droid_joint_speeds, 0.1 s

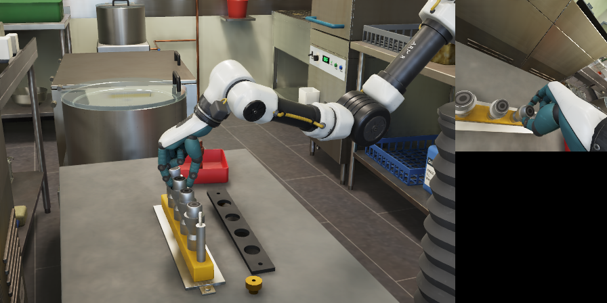R joints 31 16 80 -6 -80 35, 578 -408 119, 1 1 -100, 77 -63 0, 12, tips 16 28 124, 16 63 125, 6 45 62, -10 43 56, -22 41 51. Torso joints 386. Base. Camera 1088 447 538, -56 -76 -34, -81 59 0

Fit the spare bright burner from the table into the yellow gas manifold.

[-0.01, 0.00, -0.03, 0.00, 0.05, 0.01, 1.00, -0.026, -0.115, 0.048, -0.023, 0.109, 0.049, 0.000, 0.000, 0.000, 0.000, 0.000, 0.000, 0.000, 0.000, 0.000, 0.001, 0.000, 0.000, 0.00]
